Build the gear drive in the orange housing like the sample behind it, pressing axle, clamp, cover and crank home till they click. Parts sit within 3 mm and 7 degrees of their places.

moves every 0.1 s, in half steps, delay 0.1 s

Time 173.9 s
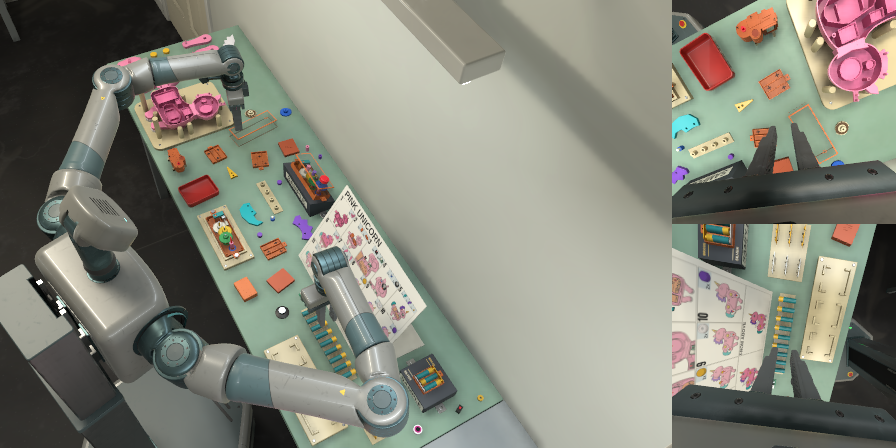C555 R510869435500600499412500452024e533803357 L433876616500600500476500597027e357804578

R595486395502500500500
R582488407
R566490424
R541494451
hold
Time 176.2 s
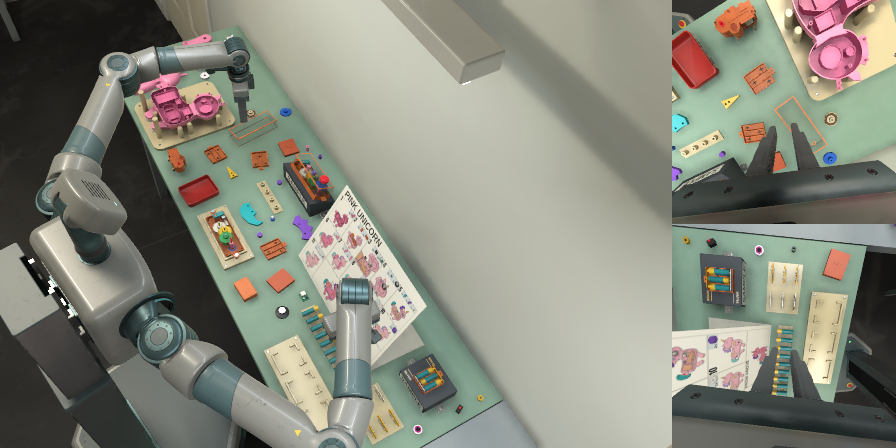C555 R517866420500600500409500459024e504809336 L438876629500600500484500599027e359804597

B513563462
B514562463
B513559465
B511553468
R500498498 B509545473
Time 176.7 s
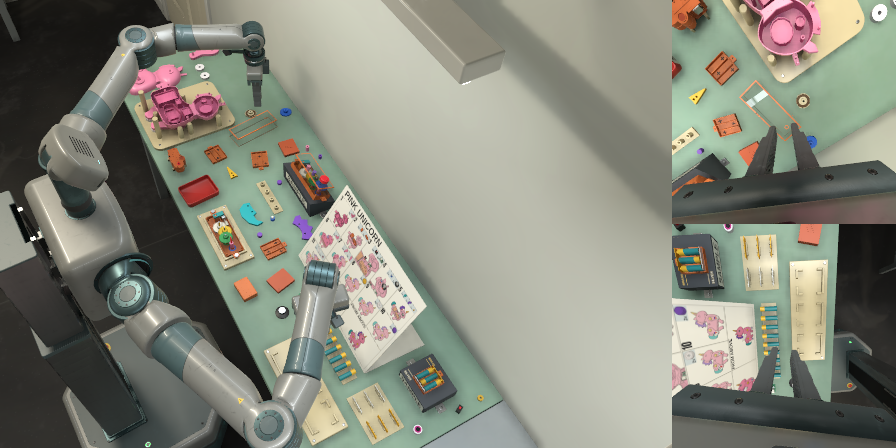C555 R500866430500600500404500472024e475809348 L450877648500600500498500600027e367804626

B507535479
B504523486
B501510494
hold
hold
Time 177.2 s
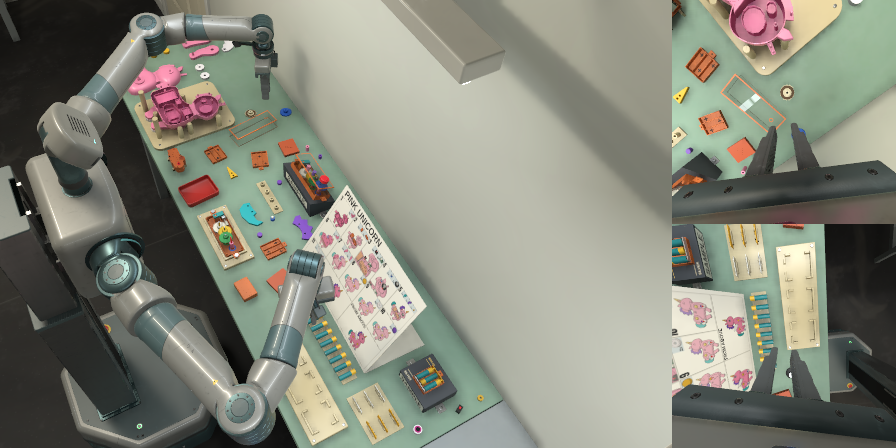C555 R495866433500600500403500476024e466809353 L454876653500600500502500600027e370803635

hold
hold
hold
hold
L498498498
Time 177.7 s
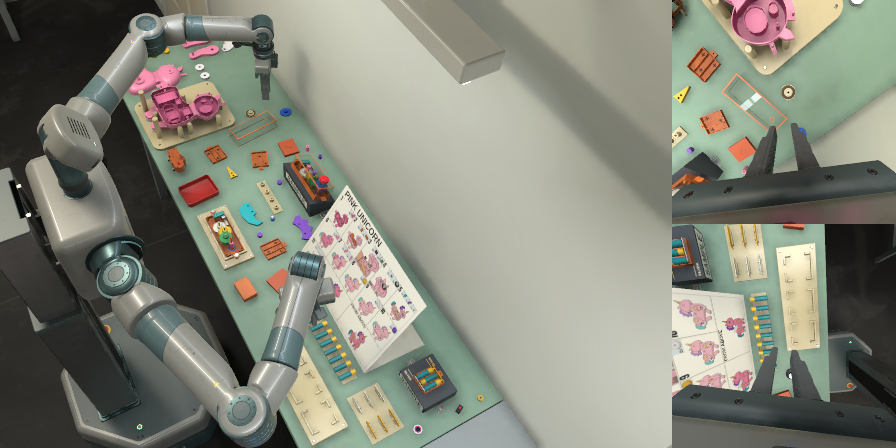C555 R495866433500600500403500476024e467809353 L454876653500600500502500600027e370804635

hold
hold
hold
L524502514500500496500
L551508529497500492500
L577520540497500490500
